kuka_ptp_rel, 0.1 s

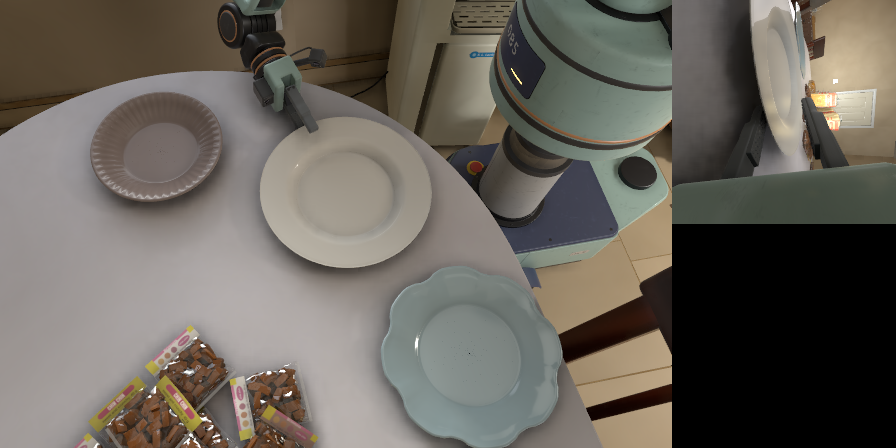R joints 19 79 11 77 47 85 -65, 535 93 32, -33 92 -21, -7 20 98, 38. Torso joints 148. Camera 612 598 785, -10 -41 -90, -98 19 2

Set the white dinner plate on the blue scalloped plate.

PTP_REL {A1 -0.22, A2 0.00, A3 0.22, A4 0.43, A5 0.17, A6 -0.45, A7 -0.10}
GRIP(0.0)
